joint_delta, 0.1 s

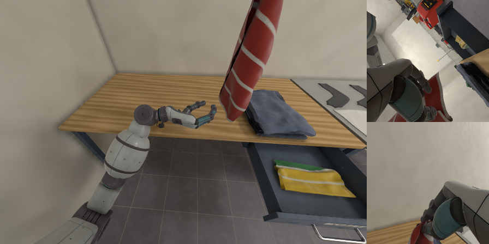R joints 8 137 62 119 73 -85 116, 677 -168 1414, 59 8 -80, 65 -64 42, 0, tips 19 44 154, 31 61 154, 6 64 156. L joints 50 18 -17 117 102 -60 -146, 656 -56 1004, 66 -73 15, 74 67 0, 35, tips 21 -30 153, 30 -86 154, 6 -86 154. Torso joints 376. Base. Head 5 45. Camera 235 7 1328, 70 6 -71, 9 -100 0

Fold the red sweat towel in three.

Rt506534486i497480491m501488494 L508501495500493503520499t500500500i500500500m500500500 B500500500
